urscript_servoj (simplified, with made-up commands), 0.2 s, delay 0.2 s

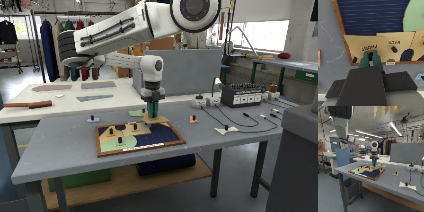R joints -58 75 110 113 -68 -78 115, 682 -9 937, -1 0 -100, -10 100 0, 13. Torso joints 547. Base. Camera -170 281 1295, 88 -33 -33, -35 -94 1
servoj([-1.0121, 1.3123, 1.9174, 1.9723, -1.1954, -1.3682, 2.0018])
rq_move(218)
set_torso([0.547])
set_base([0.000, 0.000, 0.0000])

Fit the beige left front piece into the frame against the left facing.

servoj([-0.9444, 1.2760, 1.9738, 1.9536, -1.1408, -1.3231, 2.1316])
rq_move(254)
